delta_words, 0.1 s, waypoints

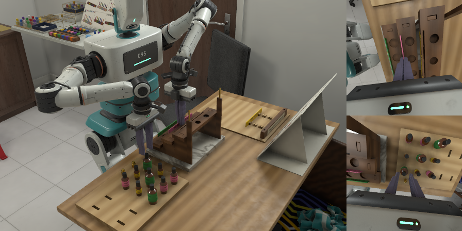R -129 801 1126, 0 100 0, -60 0 -80, 34. L 7 801 1318, 0 100 0, 80 0 -60, 2. Base. Camera 922, -2 51 86, 100 3 0

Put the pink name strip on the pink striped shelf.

R right 1 tipnear 1 L down 1 tipaway 0 open 15 B500500500
